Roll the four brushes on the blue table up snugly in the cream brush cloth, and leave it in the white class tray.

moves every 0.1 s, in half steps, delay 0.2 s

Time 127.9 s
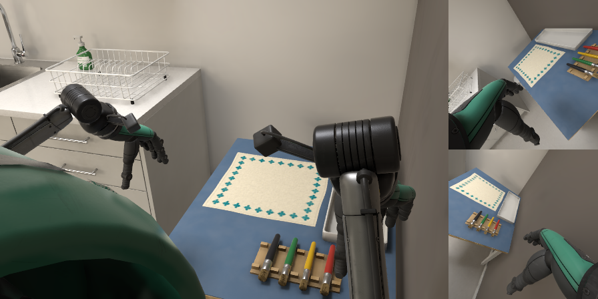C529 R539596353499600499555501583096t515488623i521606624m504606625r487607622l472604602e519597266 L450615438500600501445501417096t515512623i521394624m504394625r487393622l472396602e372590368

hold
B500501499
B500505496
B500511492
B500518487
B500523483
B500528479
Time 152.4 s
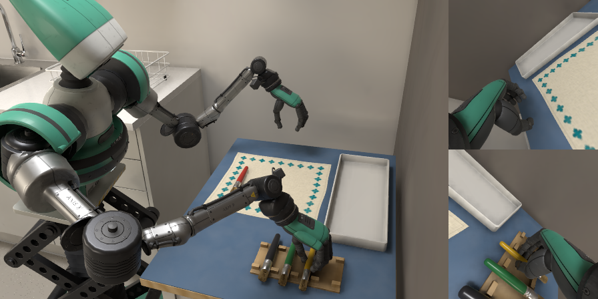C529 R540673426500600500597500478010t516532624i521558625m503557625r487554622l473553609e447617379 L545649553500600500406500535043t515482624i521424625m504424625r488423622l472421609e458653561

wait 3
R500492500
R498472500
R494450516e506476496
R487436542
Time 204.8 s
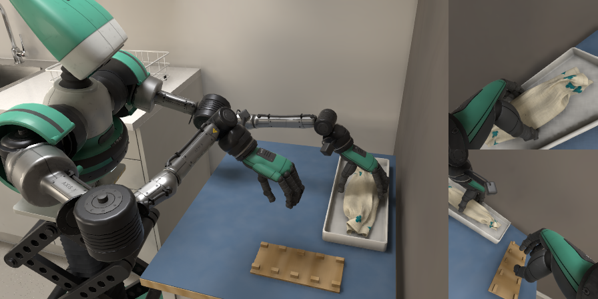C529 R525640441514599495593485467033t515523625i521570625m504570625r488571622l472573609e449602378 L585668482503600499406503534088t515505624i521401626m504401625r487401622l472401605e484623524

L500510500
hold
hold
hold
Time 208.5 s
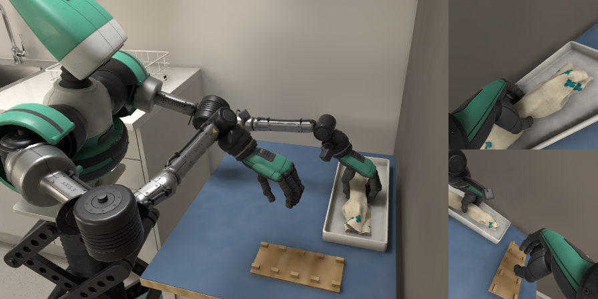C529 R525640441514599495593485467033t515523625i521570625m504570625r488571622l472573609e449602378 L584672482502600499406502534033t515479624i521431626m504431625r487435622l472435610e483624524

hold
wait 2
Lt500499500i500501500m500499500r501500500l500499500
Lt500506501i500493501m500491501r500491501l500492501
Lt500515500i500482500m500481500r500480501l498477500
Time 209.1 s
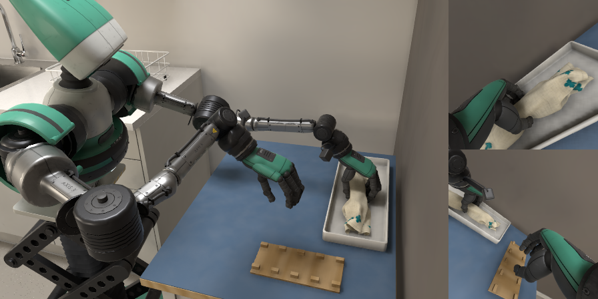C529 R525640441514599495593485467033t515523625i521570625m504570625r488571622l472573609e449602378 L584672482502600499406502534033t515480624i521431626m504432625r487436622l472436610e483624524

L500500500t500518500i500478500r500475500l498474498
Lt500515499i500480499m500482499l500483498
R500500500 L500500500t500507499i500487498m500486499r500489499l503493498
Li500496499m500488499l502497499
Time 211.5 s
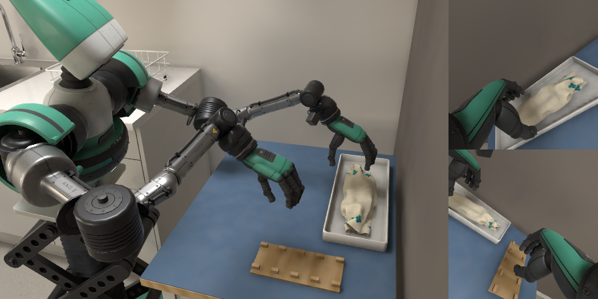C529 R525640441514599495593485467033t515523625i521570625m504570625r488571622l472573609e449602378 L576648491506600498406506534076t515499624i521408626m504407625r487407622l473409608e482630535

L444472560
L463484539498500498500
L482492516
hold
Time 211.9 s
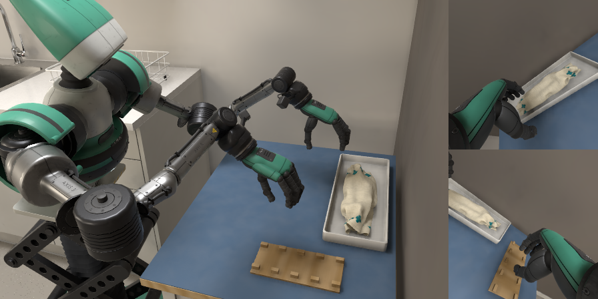C529 R525640441514599495593485467033t515523625i521570625m504570625r488571622l472573609e449602378 L563641505511599496407512533076t515499624i521408626m504407625r487407622l473409608e474640551

hold
L500500500
hold
hold
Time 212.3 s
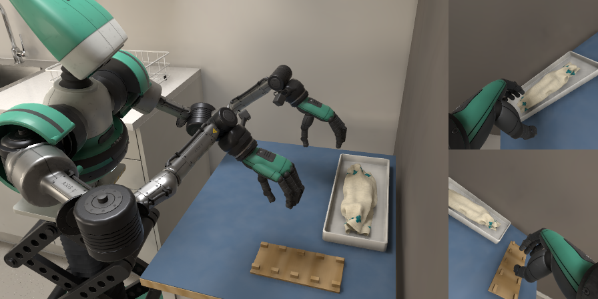C529 R525640441514599495593485467033t515523625i521570625m504570625r488571622l472573609e449602378 L562641506511599496407512533076t515499624i521408626m504407625r487407622l473409608e473641553

hold
hold
hold
hold
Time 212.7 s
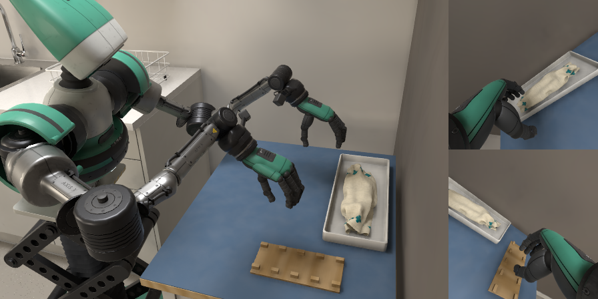C529 R525640441514599495593485467033t515523625i521570625m504570625r488571622l472573609e449602378 L562641506511599496407512533076t515499624i521408626m504407625r487407622l473409608e473641553

hold
hold
hold
hold
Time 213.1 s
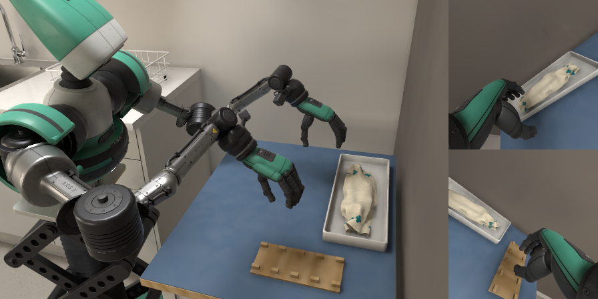C529 R525640441514599495593485467033t515523625i521570625m504570625r488571622l472573609e449602378 L562641506511599496407512533076t515499624i521408626m504407625r487407622l473409608e473641553

done
